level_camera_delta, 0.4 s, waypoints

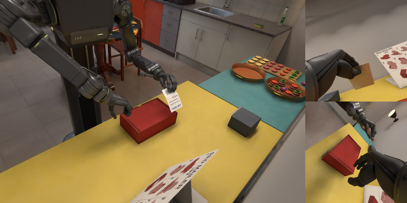R -90 551 617, 11 99 -7, 82 -5 57, 33, tips 13 16 105, 17 62 105, 3 62 105, -10 63 102, -23 65 92. L 119 518 767, 23 50 -83, -47 81 35, 0, tips 13 -36 103, 18 -44 105, 3 -47 104, -10 -49 101, -23 -45 91. Base. Camera 718, 5 61 79, 100 -8 0

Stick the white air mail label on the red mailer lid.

R500500500500500500501t500500500i500500500m500501500r500500500l500500500 L394522474495498502500t502493498i499509496m500504498r500500500l500500500 B500500500
